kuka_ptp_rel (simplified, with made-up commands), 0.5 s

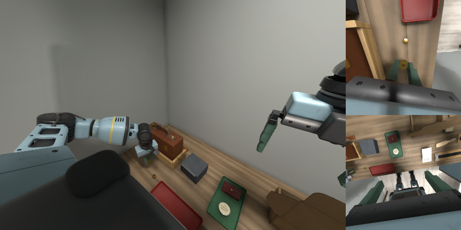R joints 125 20 -81 98 -63 102 -96, 360 -44 469, 0 0 -100, 0 -100 0, 110. L joints 73 79 -87 111 77 -71 -76, 348 434 93, 0 0 -100, -94 35 0, 23. Torso joints 509. Base. Camera 94 56 658, 67 53 -51, 62 -78 0

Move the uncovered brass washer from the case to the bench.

R: PTP_REL {A1 0.22, A2 0.01, A3 0.13, A4 0.14, A5 0.10, A6 0.06, A7 0.18}
L: PTP_REL {A1 -3.40, A2 -2.70, A3 -7.74, A4 -4.59, A5 -5.16, A6 10.54, A7 -5.85}
L: GRIP(0.0)
